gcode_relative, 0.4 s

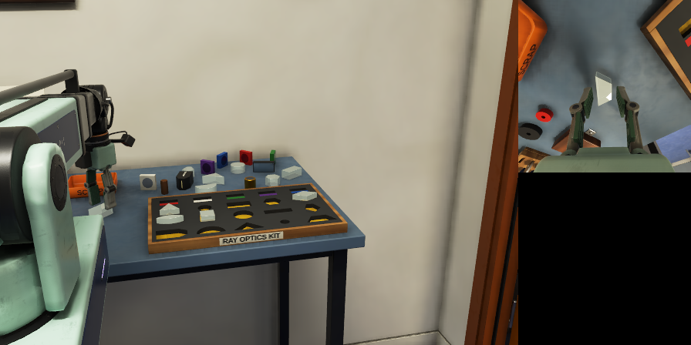R 105 615 37, 0 0 -100, 71 -70 0, 40. Base. Camera 235 -493 462, 20 92 -33, 98 -21 -2

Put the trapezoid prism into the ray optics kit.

G91 G1 X0.0 Y0.2 Z-3.3 A0.0 B0.0 C0.0 S2.5
